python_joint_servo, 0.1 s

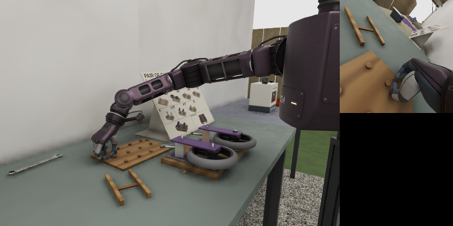R joints 79 37 -101 63 118 -42 -49, 598 -147 5, 0 0 -100, 50 87 0, 4, tips 14 27 90, 16 50 91, 5 37 63, -8 34 56, -18 33 50. Torso joints 638. Base. Camera 347 536 307, 7 -98 -21, -100 -8 1
arm.servo_j([1.373, 0.641, -1.755, 1.105, 2.067, -0.729, -0.859])
arm.gripper.move(0.004)
arm.move_thumb(0.014, 0.027, 0.090)
arm.move_index(0.016, 0.050, 0.091)
arm.move_middle(0.005, 0.037, 0.063)
arm.move_ring(-0.008, 0.034, 0.056)
arm.move_little(-0.018, 0.033, 0.050)
torso.move(0.638)
base.move(0.000, 0.000, 0.000)

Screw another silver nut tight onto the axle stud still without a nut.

arm.servo_j([1.369, 0.640, -1.754, 1.101, 2.068, -0.730, -0.864])
arm.move_thumb(0.014, 0.027, 0.089)
arm.move_index(0.016, 0.049, 0.091)
arm.move_middle(0.005, 0.037, 0.062)
